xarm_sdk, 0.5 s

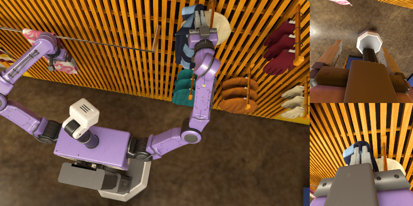R 512 -383 1619, 97 25 0, 25 -97 0, 7. L 425 250 1218, 9 0 -100, -1 -100 0, 94. Camera -97 -344 2361, 32 7 -94, 18 -98 -1
right.set_servo_cartesian([512.2, -383.1, 1618.6, -116.5, -89.7, -49.1])
right.set_gripper_position(65)
left.set_servo_cartesian([425.2, 250.1, 1217.6, 179.9, -5.0, -0.3])
left.set_gripper_position(850)

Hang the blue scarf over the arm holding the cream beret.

right.set_servo_cartesian([514.1, -512.2, 1593.0, -178.8, -85.7, 8.9])
right.set_gripper_position(53)
left.set_servo_cartesian([424.7, 250.1, 1217.7, 179.9, -5.0, -0.3])
